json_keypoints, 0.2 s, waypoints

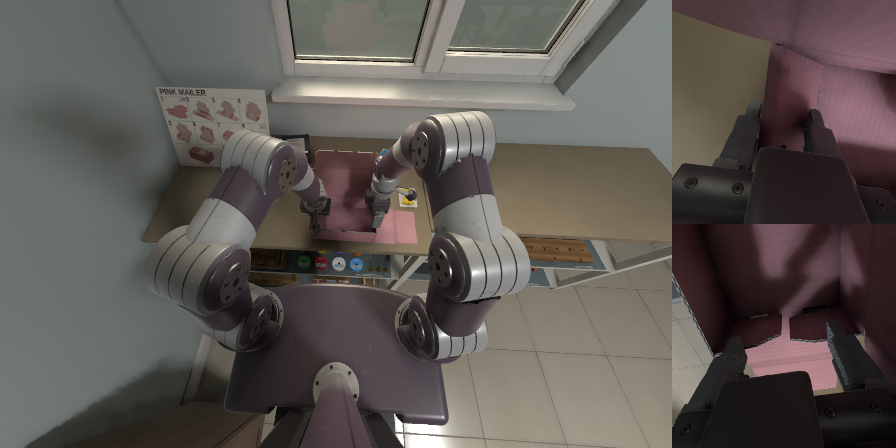R 429 -114 84, -1 0 -100, 100 0 -1, 82. L 444 94 52, 32 4 -95, -4 -100 -6, 44. Base. Camera 4 4 749, 49 2 -87, 5 -100 0
{"right": {"points": [429.4, -113.6, 204.1, 377.8, -113.8, 84.5, 479.3, -114.2, 83.8]}, "left": {"points": [405.7, 88.3, 165.4, 442.4, 61.5, 49.8, 445.2, 125.7, 53.7]}, "base": [0.0, 0.0, 0.000]}

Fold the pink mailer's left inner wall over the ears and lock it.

{"right": {"points": [428.7, -114.9, 190.7, 374.7, -114.7, 71.9, 477.5, -115.0, 69.7]}, "left": {"points": [396.4, 80.9, 156.9, 448.4, 60.4, 46.0, 450.3, 123.9, 53.6]}, "base": [0.0, -0.1, 0.000]}
